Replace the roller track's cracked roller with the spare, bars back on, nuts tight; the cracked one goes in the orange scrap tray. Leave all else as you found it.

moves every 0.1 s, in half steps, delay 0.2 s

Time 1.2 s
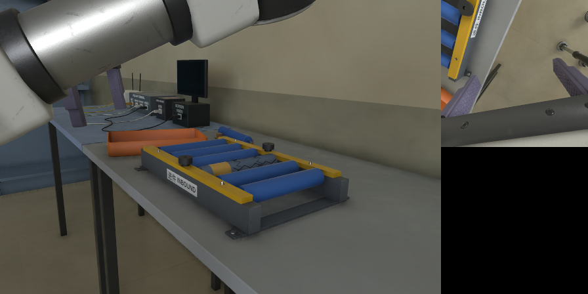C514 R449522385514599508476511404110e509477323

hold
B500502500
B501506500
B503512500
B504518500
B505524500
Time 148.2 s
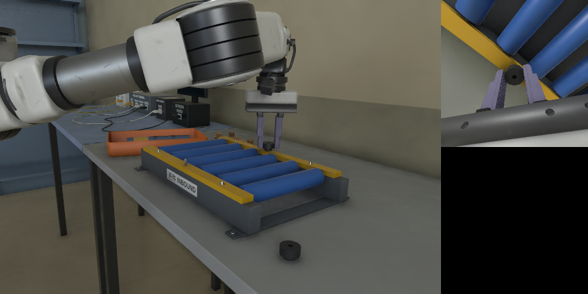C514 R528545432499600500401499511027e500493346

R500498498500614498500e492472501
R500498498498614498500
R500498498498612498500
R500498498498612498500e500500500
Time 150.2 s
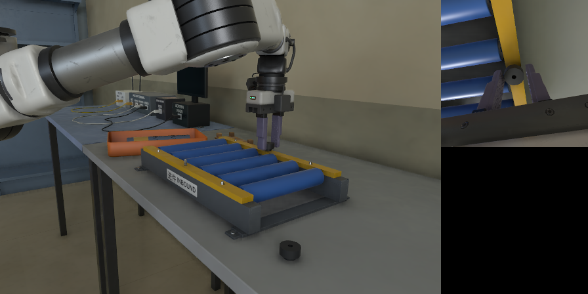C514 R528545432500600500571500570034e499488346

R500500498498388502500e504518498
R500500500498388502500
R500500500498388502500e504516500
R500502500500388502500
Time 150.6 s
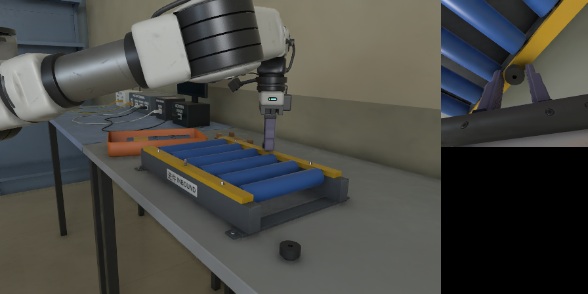C514 R528545431500600500497500600034e500492346

R500500500500388502500e504514502
R500500500500388500500
R500498502500388500500e502512500
R498500500498388500500
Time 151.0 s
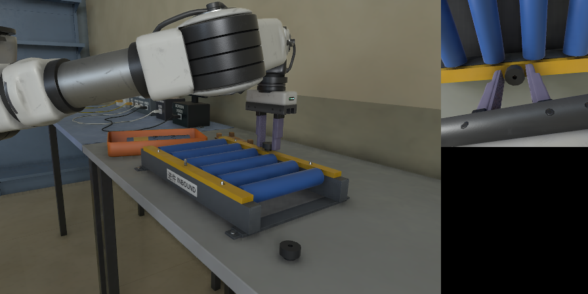C514 R528545431499600500425500566034e501496346

R500502500498388500500e504514504
R500502500498386502500
R500500500500386502500e502510500
R500500500500388502500
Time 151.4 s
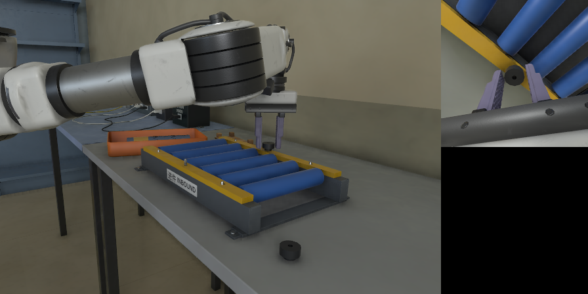C514 R528545431500600500400500491034e501499346

R500500500500388500500e502508502
R500500502500388500500
R500500500500388502500e502508502
R500500500498388502500
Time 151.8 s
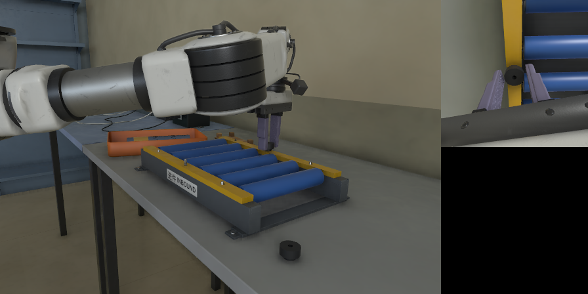C514 R528545431500600500439500420034e502502346

R500500500498388500500
R500500500500388500500e500508498
R500500500500388502500
R500500500500388502500e500508498
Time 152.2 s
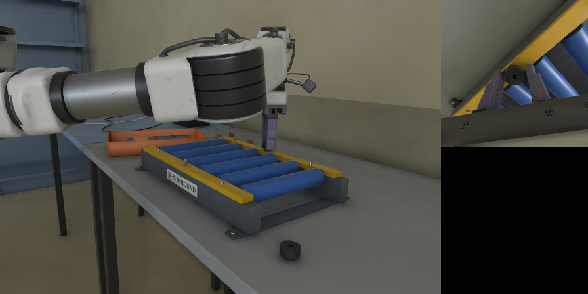C514 R528545432500600500517500401034e502505347

R500500500500394502488
R500500498500432500500
R500500500500472500500
hold
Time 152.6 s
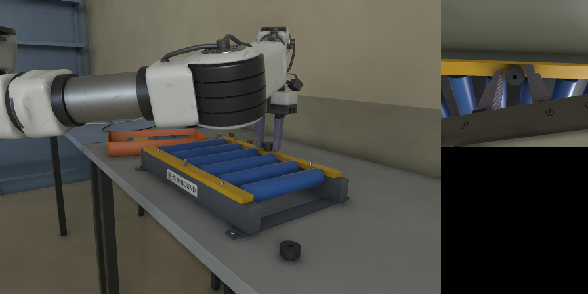C514 R528545432500600500583500444034e503506347

hold
hold
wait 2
R500500500500546500500e498490498
R500500500500592498500e495464493
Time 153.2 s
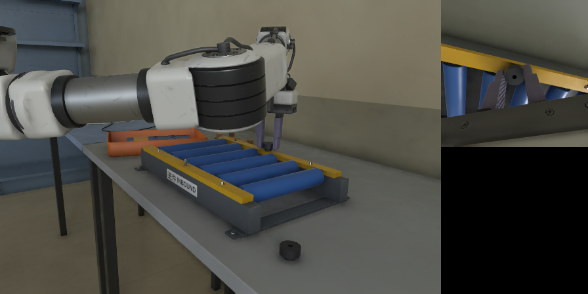C514 R528545431500600500589500454027e503507347

R500500500500610498500e493458491
R500500500500612498500e494468495
R500500500500612498500
R500500500500612498500e496482498
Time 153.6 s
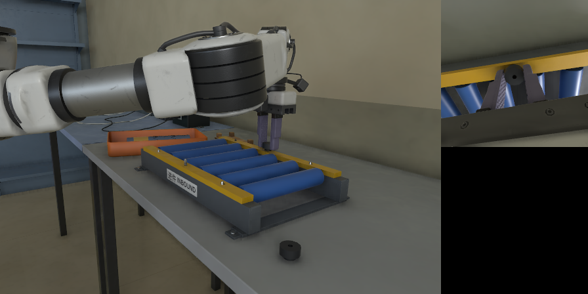C514 R528545432499600500554500416027e502501346

R500500500500612496500
R502500500500612496500e496484498
R502500500500612498500
R500500500500612498500e496484498
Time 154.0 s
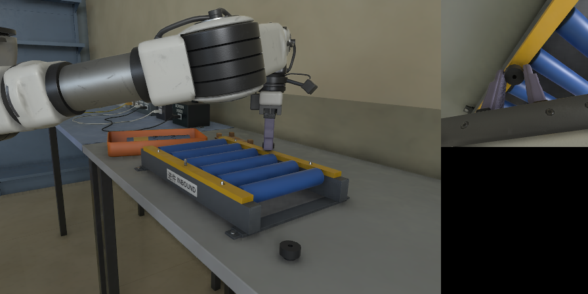C514 R528545432499600500475500403027e501498346

R500500500500612498500e494476497
R500500498500614496500
R500500498500614496500
R500500498500612496500
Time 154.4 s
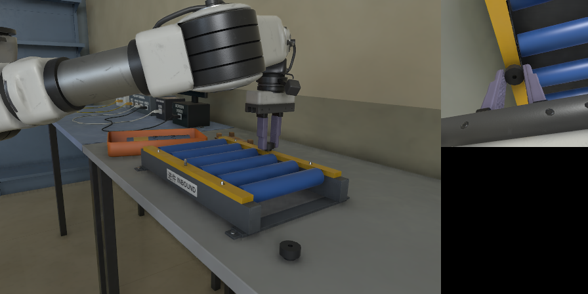C514 R528545432499600500413499452027e500494346

R500500498500612496500
R500500498500612496500e496482500
R500500498500612498500
R500500498500612498500e492474499
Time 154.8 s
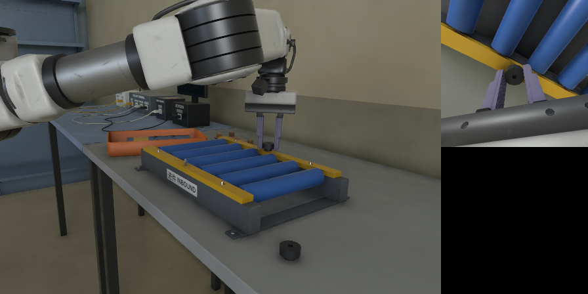C514 R528545432499600500405499531027e500493346

R500500498498612498500
R500498498498612498500e492472503
R500498498498614498500
R500498498498614498500
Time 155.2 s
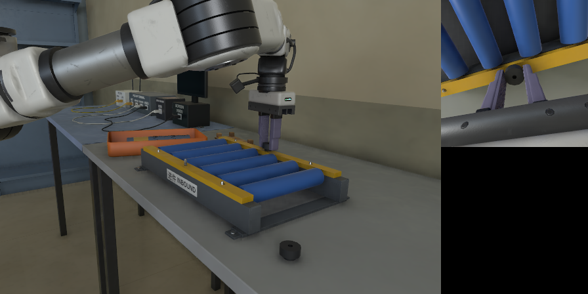C514 R528545432499600501458499591027e499488346

R500498500498612498500e502510500
R500498500498612498500
R500498500500612498500
R500500500500612498500e500498500
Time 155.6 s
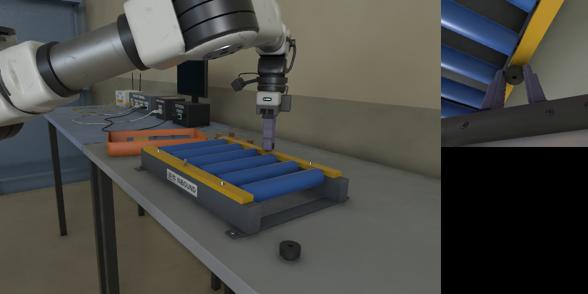C514 R528545432499600500538500592027e498486346

R500498500500612498500
R500498500500606496510
R500498500500568496507
R500498500500520498500
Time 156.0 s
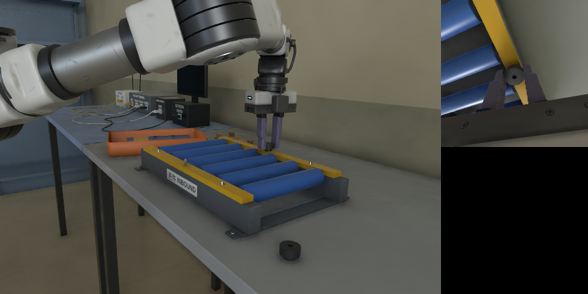C514 R528545432499600500594501535027e498487346

R500498500498462498500
R502502500498414500500
R502502500500392500500e507524495
R500502500500388500500
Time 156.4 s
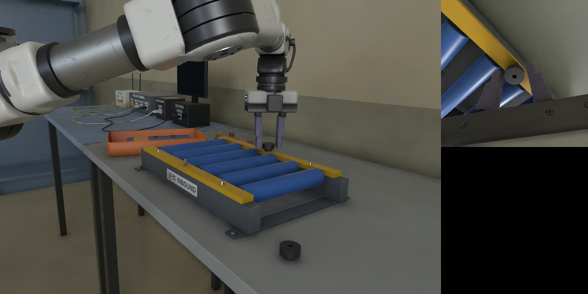C514 R528545432500600500598500517037e498486346

R498500500500388500500e506518501
R500500500498388502500
R500500500498388502500e504516500
R500500500500388502500
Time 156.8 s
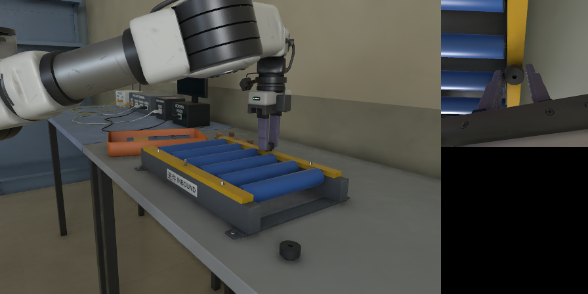C514 R528545432500600500556500583034e500491346

R500500500500386500500
R500500500500388500500e504516500
R500502500498388502500
R500500500498388502500e504514504
